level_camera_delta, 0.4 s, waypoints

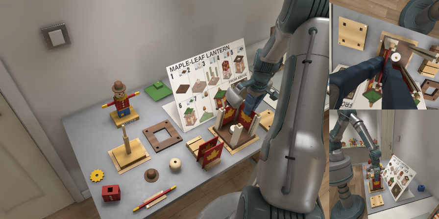R 338 730 672, -1 100 0, -86 -1 -51, 2. Base. Camera 852, 0 73 68, 100 1 0

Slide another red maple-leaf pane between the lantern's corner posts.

R500505500500500500498 B500500500
